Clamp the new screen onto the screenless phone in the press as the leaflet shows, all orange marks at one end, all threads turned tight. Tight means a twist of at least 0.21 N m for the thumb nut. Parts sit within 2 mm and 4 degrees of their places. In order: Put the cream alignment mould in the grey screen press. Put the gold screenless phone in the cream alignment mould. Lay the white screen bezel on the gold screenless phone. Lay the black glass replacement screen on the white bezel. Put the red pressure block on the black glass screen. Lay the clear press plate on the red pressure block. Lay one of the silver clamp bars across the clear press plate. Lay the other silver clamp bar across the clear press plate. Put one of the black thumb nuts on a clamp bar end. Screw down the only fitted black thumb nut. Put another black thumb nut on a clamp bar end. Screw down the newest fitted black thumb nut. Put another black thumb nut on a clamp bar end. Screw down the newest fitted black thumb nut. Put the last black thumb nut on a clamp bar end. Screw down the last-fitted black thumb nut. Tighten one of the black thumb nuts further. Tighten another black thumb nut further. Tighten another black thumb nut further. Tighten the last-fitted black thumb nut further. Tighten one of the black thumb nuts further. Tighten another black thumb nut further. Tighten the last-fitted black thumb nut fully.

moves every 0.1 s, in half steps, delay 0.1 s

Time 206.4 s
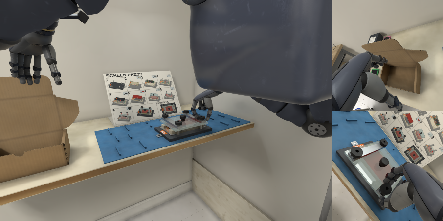C516 R534556426500600500424500565034t515522624i524571625m507572625r490540566l478539559e610543369 L410507370500600500590500456096t515512623i521394624m504394625r487393622l472396602e415498291

hold
R500500500500498500500
R500500500500480500500m499500500
R500500500500460500500
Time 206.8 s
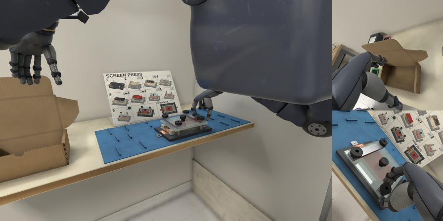C516 R534556426500600500421500561035t515522624i524572625m506572625r490540566l478539559e612542370 L410507370500600500590500456096t515512623i521394624m504394625r487393622l472396602e415498291

R500502500500440500500
R499502502500426500500e532472563
R499500502499422502500
R500500500497420501500m501502500
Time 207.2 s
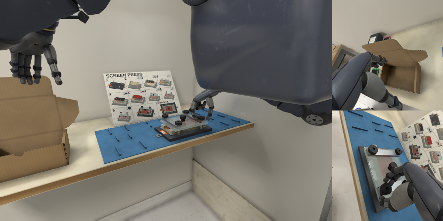C516 R534556426500600500401500514034t515522624i524572625m506571625r490540566l478539559e618536383 L410507370500600500590500456096t515512623i521394624m504394625r487393622l472396602e415498291

R500500500500420500500e496472567
R500500500499420502500
R500500500497420501500
R499500502500420500500m500499500
